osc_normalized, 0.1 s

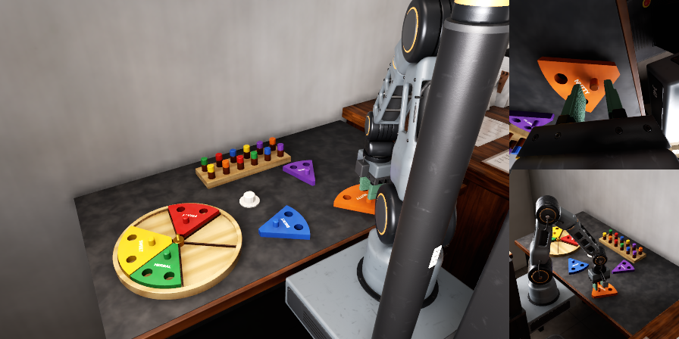R 291 -154 54, 1 1 -100, -97 26 0, 33. Base. Camera -251 493 621, 74 -41 -53, -50 -87 -3

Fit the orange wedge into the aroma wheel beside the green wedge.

[0.000, 0.000, -0.043, -0.001, -0.005, -0.001, 0.30, 0.000, 0.000, 0.000]
